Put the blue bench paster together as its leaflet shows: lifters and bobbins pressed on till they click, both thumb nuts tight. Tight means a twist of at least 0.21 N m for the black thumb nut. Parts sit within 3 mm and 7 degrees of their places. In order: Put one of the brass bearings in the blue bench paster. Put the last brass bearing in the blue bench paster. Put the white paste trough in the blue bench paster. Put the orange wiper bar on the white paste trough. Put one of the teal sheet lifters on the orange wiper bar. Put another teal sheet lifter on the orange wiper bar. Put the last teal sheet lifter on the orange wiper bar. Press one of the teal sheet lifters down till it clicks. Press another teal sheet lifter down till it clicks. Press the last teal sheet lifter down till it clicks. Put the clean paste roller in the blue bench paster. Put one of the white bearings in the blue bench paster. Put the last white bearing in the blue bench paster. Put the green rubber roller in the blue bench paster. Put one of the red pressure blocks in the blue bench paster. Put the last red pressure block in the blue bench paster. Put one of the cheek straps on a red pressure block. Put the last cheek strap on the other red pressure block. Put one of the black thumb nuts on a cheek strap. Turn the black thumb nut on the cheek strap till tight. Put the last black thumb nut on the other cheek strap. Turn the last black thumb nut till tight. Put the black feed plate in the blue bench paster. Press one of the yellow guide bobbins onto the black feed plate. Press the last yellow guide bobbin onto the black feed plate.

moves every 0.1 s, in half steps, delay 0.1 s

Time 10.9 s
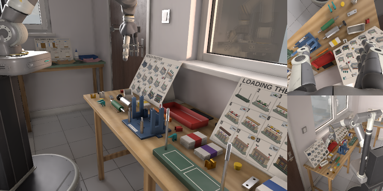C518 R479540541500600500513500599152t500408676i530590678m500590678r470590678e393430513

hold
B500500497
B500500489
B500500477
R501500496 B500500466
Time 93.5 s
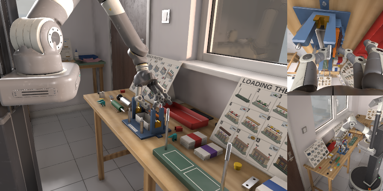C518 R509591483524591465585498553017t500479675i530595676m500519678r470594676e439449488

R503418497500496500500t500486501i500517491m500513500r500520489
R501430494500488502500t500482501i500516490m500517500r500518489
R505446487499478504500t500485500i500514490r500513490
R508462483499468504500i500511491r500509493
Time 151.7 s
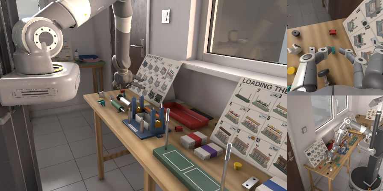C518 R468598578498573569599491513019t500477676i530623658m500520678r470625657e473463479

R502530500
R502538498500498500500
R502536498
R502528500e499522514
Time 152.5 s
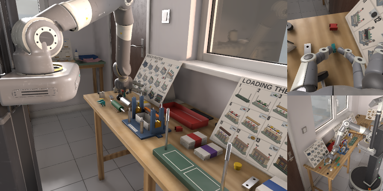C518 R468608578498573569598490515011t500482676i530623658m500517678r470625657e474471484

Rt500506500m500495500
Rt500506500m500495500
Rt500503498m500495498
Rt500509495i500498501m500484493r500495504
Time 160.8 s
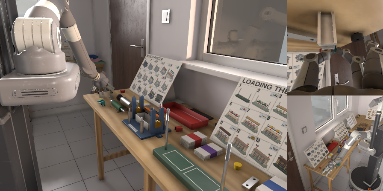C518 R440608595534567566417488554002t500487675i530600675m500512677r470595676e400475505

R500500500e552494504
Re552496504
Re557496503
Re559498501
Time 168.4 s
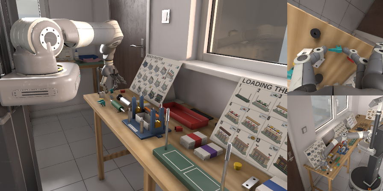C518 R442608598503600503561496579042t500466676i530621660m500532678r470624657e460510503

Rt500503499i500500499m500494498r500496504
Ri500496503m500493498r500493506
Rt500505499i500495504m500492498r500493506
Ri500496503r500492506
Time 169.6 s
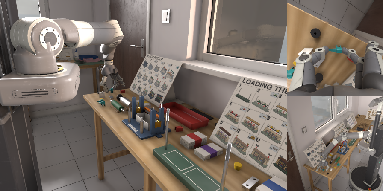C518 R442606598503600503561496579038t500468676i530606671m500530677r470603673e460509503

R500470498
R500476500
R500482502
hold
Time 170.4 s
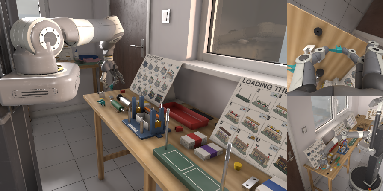C518 R442600598503600503561496579038t500468676i530606671m500530677r470601674e461505502

R498484489
R497464479
R493440466
R492424453
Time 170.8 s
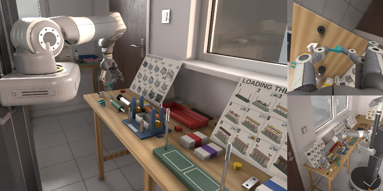C518 R441595595503600504561495579038t500468676i530606671m500530677r470600674e463501501

R497418442498502502500
R505420431
R521434423498504502500e551436438
R538452414498506502500e557444429
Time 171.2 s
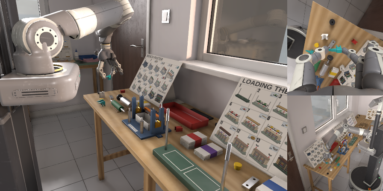C518 R442576579503600504563495578038t500468676i530606671m500530677r470600674e476481487

R551470411498508502500e556454424
R559484411498510502500
R563494412498510502500
R564498414498510502500
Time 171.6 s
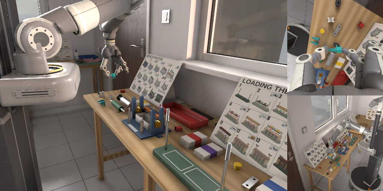C518 R454572559503600504568495573038t500468676i530606671m500530677r470600674e488471469

R567500413498510502500
R567500413498510502500
R564500414498508502500e533484417
R564500414498508500500e529488416
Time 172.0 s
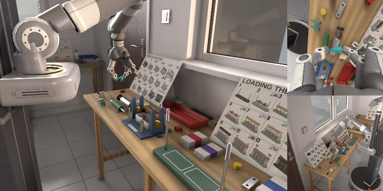C518 R467572542502600504573496569038t500468676i530606671m500530677r470600674e494467455

R566502414498510500500
R564500414498510502500
R564498414498510502500
R564500414498510500500
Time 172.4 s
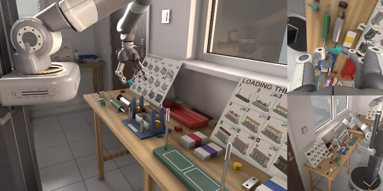C518 R482572523502600504577496563038t500468676i530606671m500530677r470600674e500464434

R564502414498510500500e506496411
R564500416500510502500
R564500414500510502500
R564502414498510500500
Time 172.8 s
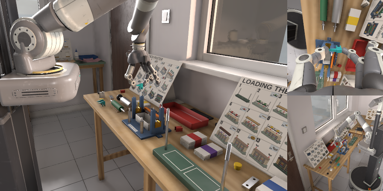C518 R496572504502600504582496557038t500468676i530606671m500530677r470600674e501462414

R564506416498510500500
R562514417498508500500
R553536428498508500500e501526441
R541554446500506500500
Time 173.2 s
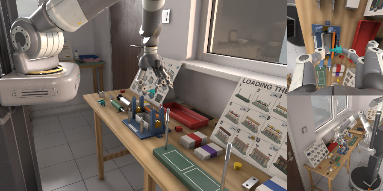C518 R511576483502600503586497551038t500468676i530606671m500530677r470600674e499465392

R523560472
R506558491498502500500
R498544500
R500526502
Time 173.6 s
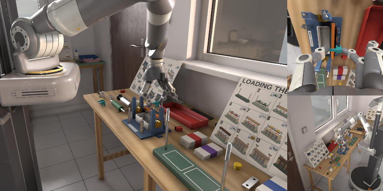C518 R514587479501600503587497549038t500468676i530606671m500530677r470600674e502471391

R500512500
R500504500
hold
hold
hold
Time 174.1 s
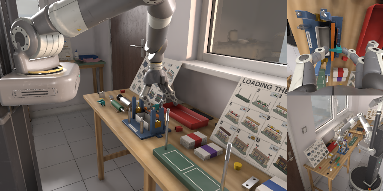C518 R514590479502600502587497549038t500468676i530606671m500530677r470600674e503473392

R498506500500498498500
R498514500498496498500
R498516500498496498500
R500516500
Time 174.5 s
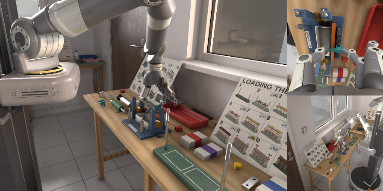C518 R514592479503600502586496551038t500468676i530606671m500530677r470600674e503474393

R500514500
R500512500
R500508500
Re503508497
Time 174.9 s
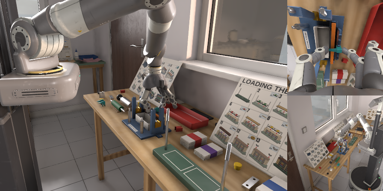C518 R514595479504600502586496551038t500468676i530606671m500530677r470600674e504476393

hold
R500500500
hold
hold
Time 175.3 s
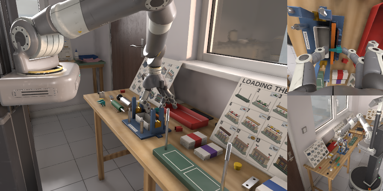C518 R514595480504600502586496551038t500468676i530606671m500530677r470600674e505476393

hold
Rt500503499i500502499m500497499
Rt500499500i500501500m500499500
Rt500498500m500502500
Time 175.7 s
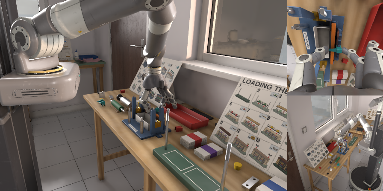C518 R514595480504600502586496551039t500468676i530606671m500530678r470600674e505476393

Rt500497500m500503500
Rt500496500m500504500
Rt500494500i500506496m500505500r500507496
Ri500508494r500515491
R500498500i500514490m500503500r500516490
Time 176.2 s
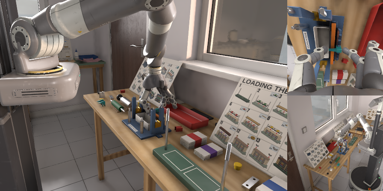C518 R514595479504600502586496551047t500464676i530607671m500534678r470601673e504476393

R500482500r500515489
R498460500i500509493r500510492
R486436499r500507494
R473418500i500505496r500504496e468444487
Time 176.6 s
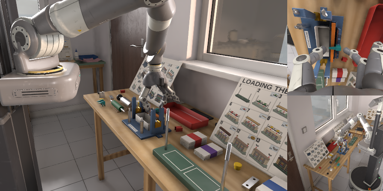C518 R513589479504600502586496551053t500460676i530617663m500537678r470621660e501470391

R465406500i500505496r500503498e460440485
R462404498i500505496e456436486
R463406500i500505496e456438488
R465412500e458446488
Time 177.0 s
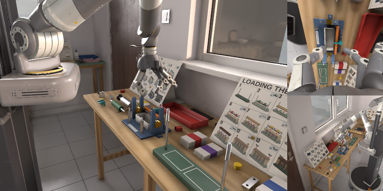C518 R507570479505600502586495551053t500460676i530622660m500537678r470625657e494459389

R469428499
R476442499
R484460500
R491476502
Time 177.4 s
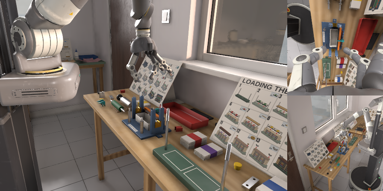C518 R500554479504600502586495551053t500460676i530625657m500537678r470625657e485449386

R496488501
R500494500
R500498500
hold
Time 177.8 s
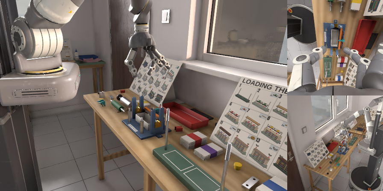C518 R499550479504600502586496551053t500460676i530625657m500537678r470625657e483447386

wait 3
R500500502
R501502504500502498500
R503504507501502496500
R502504511501502496500
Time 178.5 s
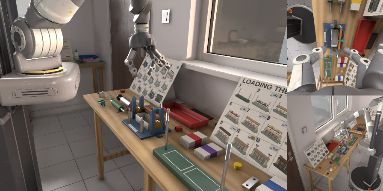C518 R499550480504600502586495551053t500460676i530625657m500537678r470625657e483447386

R501506515501502494500
R500506518502502492500
R500506520502502492500
R501508523504502491500
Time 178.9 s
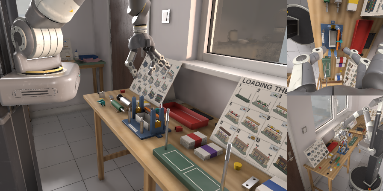C518 R499552483509600503587490549053t500460676i530625657m500537678r470625657e484445391

R502510529505502489500
R499508533505502489500e504496528
R496508536507502489500
R496510538509502488500
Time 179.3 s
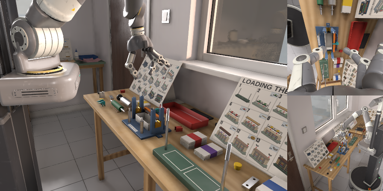C518 R499554489516599505586483547053t500460676i530625657m500537678r470625657e484444396

R493508541509502486500
R489506547511500488500
R487506550513498489500
R482506553513498489500
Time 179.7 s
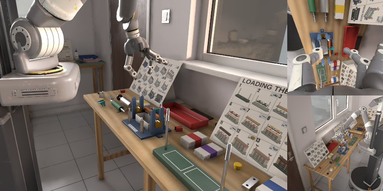C518 R498556499525596511585472545053t500460676i530625657m500537678r470625657e484442404

R475506556515498489500e485482548
R470504559517496489500e481480547
R464502560518494492500e484484544
R458502560520492494500e482486543
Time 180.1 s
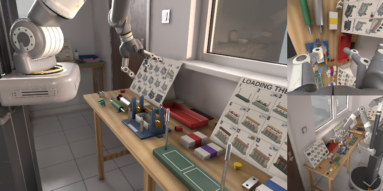C518 R493557512533592522581461543053t500460676i530625657m500537678r470625657e482439415

R450502560519492496500e480484545
R441502561521490499500e477484546
R435502559520488500500e476486544
R428502556520486504500e472486543
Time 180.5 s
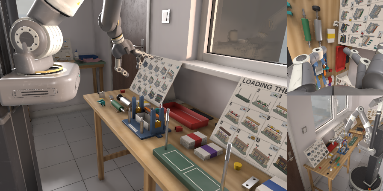C518 R482557526534586537577452541053t500460676i530625657m500537678r470625657e478436425

R423504552519486506500e470486540
R422504548516486510500e470488541
R422506544513486513500e471488539
R425506541513486515500e469490536
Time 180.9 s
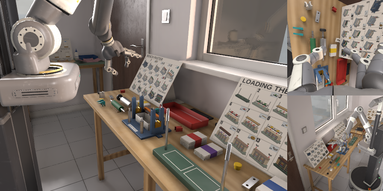C518 R465558538526582551575450542053t500460676i530625657m500537678r470625657e471433436

R428508537511488517500e472492535
R433508534508488518500e472494535
R438508531504490517500e472496533
R444510529502490519500e472496533
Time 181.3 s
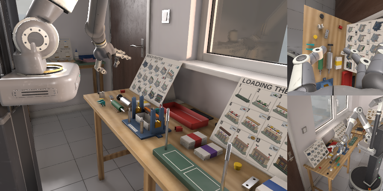C518 R449560547511580559577456546053t500460676i530625657m500537678r470625657e464431444

R451510526500492518500e472496533
R456510523498492518500e473498531
R459510517496494518500e471500528
R462510512492494517500e470498526
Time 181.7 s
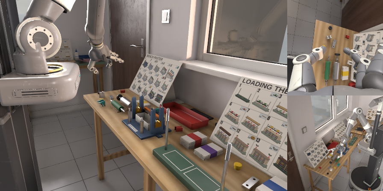C518 R436563554494581559579468552053t500460676i530625657m500537678r470625657e455430453

R465510509491494514500
R470510506489494512500
R473510500486494509500e462496522
R476506497486496507500
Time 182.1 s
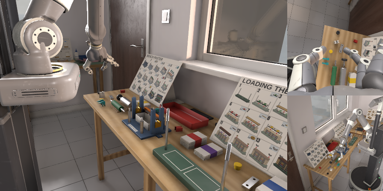C518 R429565555484583553580479556053t500460676i530625657m500537678r470625657e451430458

R481506494484498507500
R488506491483498504500e463496518
R490504490483500502500e466498515
R494502488482500500500e466498513
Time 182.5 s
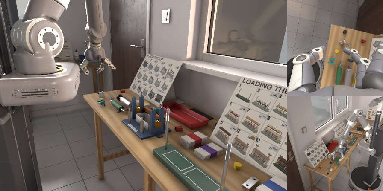C518 R424567554479588542579490560053t500460676i530625657m500537678r470625657e443430462

R497500487482500498500
R501498486482502496500
R505496487482504496500
R507496487483504494500
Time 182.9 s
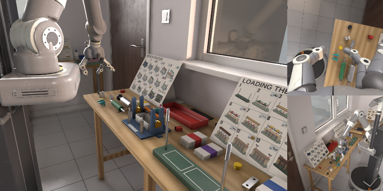C518 R424567551480593530580498560053t500460676i530625657m500537678r470625657e436429464

R509494486485504493500
R511492486486504491500
R513490487486506491500
R514488491486506491500
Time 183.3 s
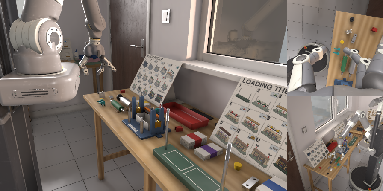C518 R426566547486597518582501557053t500460676i530625657m500537678r470625657e428428465

R514488491488506491500
R514486491490506492500
R514486491490506490500
R514488493492506490500
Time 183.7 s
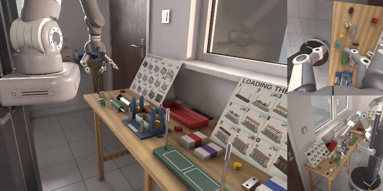C518 R429563545492599511585501553053t500460676i530625657m500537678r470625657e425428465

R512488494494504492500
R512486492494504492500
R512488494494504492500
R509490496495504495500e483500502
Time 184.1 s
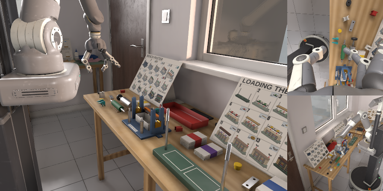C518 R433560543500600505587498549053t500460676i530625657m500537678r470625657e422427464

R507492497495504495500e485500503
R505494497497504495500e492500500
R505496497
R504496499498500498500
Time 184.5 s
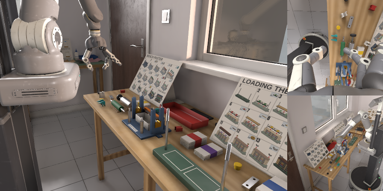C518 R434558542503600503588496546053t500460676i530625657m500537678r470625657e420427465

R502498500
hold
hold
R500510498
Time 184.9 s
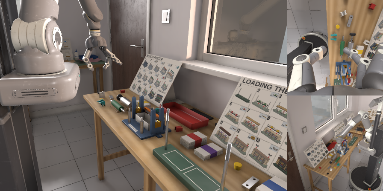C518 R435558542504600502588496546053t500460676i530625657m500537678r470625657e419427465

R498526498
R498552500
R500572500
R500588500
